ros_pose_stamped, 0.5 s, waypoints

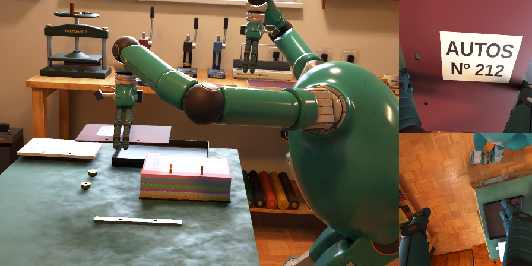R 308 -226 281, 0 0 -100, 0 100 0, 126, tips 0 -75 146, 12 74 147, -12 74 147. L 566 300 131, 0 0 -100, 23 -97 0, 126, tips 0 95 131, 12 -96 133, -12 -96 133. Base. Camera 69 1699 538, 20 -95 -25, -97 -22 5
right_pose: {position: {x: 0.3084, y: -0.2262, z: 0.2806}, orientation: {x: -0.001, y: 1.000, z: 0.001, w: 0.001}}
right_gripper: {position: 0.1261}
right_thumb: {thumb_x: 0.0000, thumb_y: -0.0749, thumb_z: 0.1456}
right_index: {index_x: 0.0115, index_y: 0.0736, index_z: 0.1467}
right_middle: {middle_x: -0.0115, middle_y: 0.0736, middle_z: 0.1467}
left_pose: {position: {x: 0.5663, y: 0.2997, z: 0.1310}, orientation: {x: 0.993, y: 0.115, z: 0.000, w: 0.002}}
left_gripper: {position: 0.1261}
left_thumb: {thumb_x: 0.0000, thumb_y: 0.0949, thumb_z: 0.1313}
left_index: {index_x: 0.0115, index_y: -0.0955, index_z: 0.1334}
left_middle: {middle_x: -0.0115, middle_y: -0.0955, middle_z: 0.1333}
base: {forward: 0.0000, left: 0.0000, turn_left: 0.000}

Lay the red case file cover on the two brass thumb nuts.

right_pose: {position: {x: 0.3086, y: -0.2260, z: 0.2804}, orientation: {x: -0.001, y: 1.000, z: 0.001, w: 0.001}}
left_pose: {position: {x: 0.6528, y: 0.3109, z: 0.0851}, orientation: {x: 0.993, y: 0.119, z: 0.008, w: 0.000}}
left_thumb: {thumb_x: 0.0000, thumb_y: 0.0857, thumb_z: 0.1371}
left_index: {index_x: 0.0115, index_y: -0.0879, index_z: 0.1384}
left_middle: {middle_x: -0.0115, middle_y: -0.0879, middle_z: 0.1383}
